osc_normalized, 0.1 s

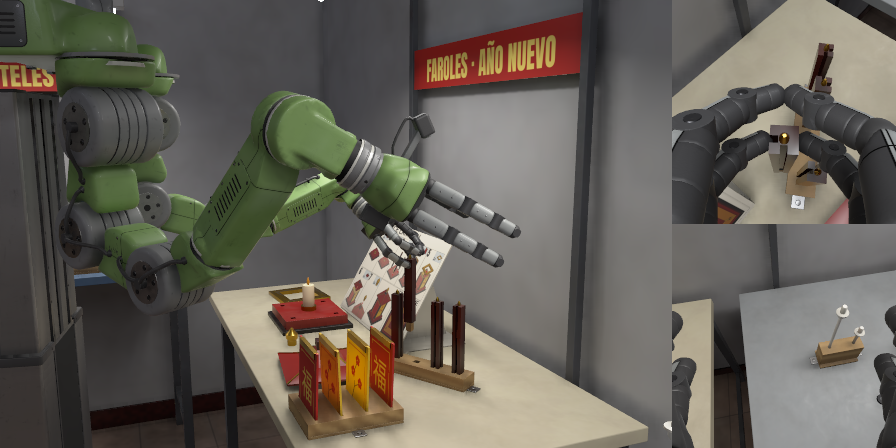R 545 -450 438, 87 0 -50, 0 -100 0, 126, tips 18 -74 147, 18 74 147, -18 74 147, -18 -74 147. L 649 201 263, 58 -50 -64, -65 -76 0, 0, tips 18 6 146, 18 -7 146, -18 -16 147, -18 17 147. Base. Camera 267 -1170 576, 15 98 -17, 99 -15 -2

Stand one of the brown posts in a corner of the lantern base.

[-0.001, 0.002, 0.001, 0.000, 0.000, 0.000, -1.00, 0.000, 0.000, 0.000, 0.000, 0.000, 0.000, 0.000, 0.000, 0.000, 0.000, 0.000, 0.000, -0.026, 0.134, 0.016, 0.000, -0.001, 0.093, 1.00, 0.000, 0.000, 0.000, 0.000, 0.000, 0.000, 0.000, 0.000, 0.000, 0.000, 0.000, 0.000, 0.000, 0.000, 0.000]
